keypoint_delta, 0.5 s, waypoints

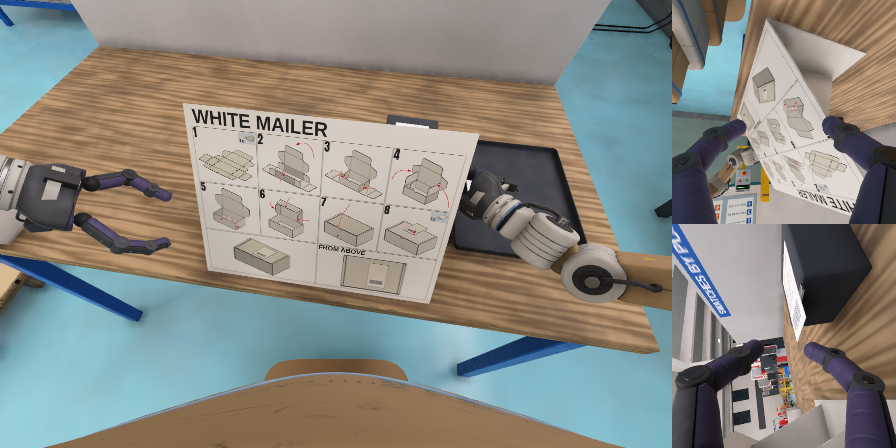R 189 433 416, -55 15 82, -4 98 -20, 36, tips 0 -27 146, 0 26 147. L -262 373 248, 68 71 18, -26 0 97, 70, tips 0 43 145, 0 -43 145. Base. Head 0 57. Camera 537, 0 84 54, 100 0 0

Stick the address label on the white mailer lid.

R499511500500505500501496502t500500500i500499500 L500500500501500496499500504t500500500i500501500 B500500500
